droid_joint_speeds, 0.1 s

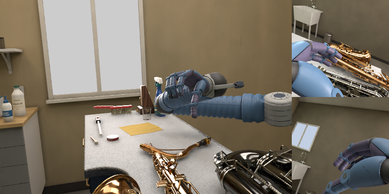R joints 84 87 -52 138 19 -61 96, 647 -426 290, 87 9 -48, 48 -37 79, 59, tips 15 2 143, 23 76 142, 6 76 142, -10 77 137. L joints 83 35 -31 129 76 -77 97, 540 4 347, -10 -87 -49, -99 14 -4, 116, tips 15 27 139, 23 -111 142, 6 -111 142, -11 -111 137. Torso joints 233. Camera 1252 -172 415, -84 -52 -16, -52 85 -5

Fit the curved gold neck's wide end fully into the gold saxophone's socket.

[-0.16, 0.43, -0.10, 0.13, -0.29, 0.51, -0.39, 0.51, 0.001, -0.016, -0.007, 0.000, 0.000, 0.000, 0.000, 0.000, 0.000, 0.000, 0.000, 0.000, 0.00, 0.00, 0.00, 0.00, 0.00, 0.00, 0.00, 0.00, 0.000, 0.000, 0.000, 0.000, 0.000, 0.000, 0.000, 0.000, 0.000, 0.000, 0.000, 0.000, 0.000]
